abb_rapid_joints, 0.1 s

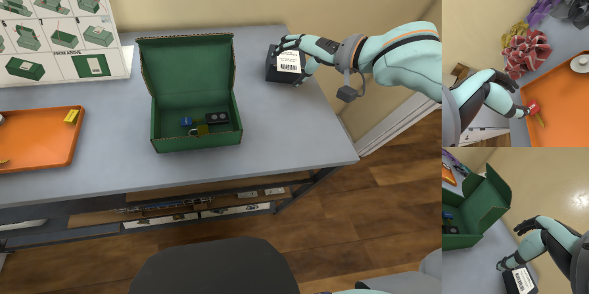R joints 40 85 -24 126 77 -38 35, 516 -218 1010, 37 27 -89, 72 52 46, 70, tips 12 -2 105, 18 81 106, 3 80 106. L joints 107 90 -118 93 111 -103 163, 460 545 909, 0 -1 -100, 29 -96 1, 43, tips 13 -11 104, 18 -67 105, 4 -67 106. Torso joints 199. Base. Head -8 50. Camera 160 -9 1302, 49 -9 -86, -14 -99 3
T_ROB_R: MoveAbsJ [40.1,85.3,-24.3,125.5,77.1,-37.6,34.9], vmax, fine, tool0;
T_ROB_R: g_MoveTo 70.1;
T_ROB_R: Set_thumb [11.9,-1.9,105.0];
T_ROB_R: Set_index [18.2,81.1,105.8];
T_ROB_R: Set_middle [3.5,80.4,105.7];
T_ROB_L: MoveAbsJ [107.0,89.7,-118.1,93.3,110.6,-103.2,163.4], vmax, fine, tool0;
T_ROB_L: g_MoveTo 42.9;
T_ROB_L: Set_thumb [12.8,-11.4,104.4];
T_ROB_L: Set_index [17.7,-66.8,105.1];
T_ROB_L: Set_middle [3.5,-67.0,105.8];
Set_torso [199.1];
Set_base [0.0,0.0,0.0];
Set_head [-8.0,49.5];

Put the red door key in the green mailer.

T_ROB_R: MoveAbsJ [40.2,85.3,-24.3,125.5,77.1,-37.7,35.0], vmax, fine, tool0;
T_ROB_R: g_MoveTo 69.8;
T_ROB_R: Set_thumb [12.2,-1.4,105.0];
T_ROB_L: MoveAbsJ [106.9,89.6,-118.3,93.3,110.1,-103.3,163.9], vmax, fine, tool0;
T_ROB_L: g_MoveTo 43.1;
T_ROB_L: Set_thumb [12.3,-11.0,104.8];
T_ROB_L: Set_index [17.7,-66.6,105.1];
T_ROB_L: Set_middle [3.6,-67.0,105.8];
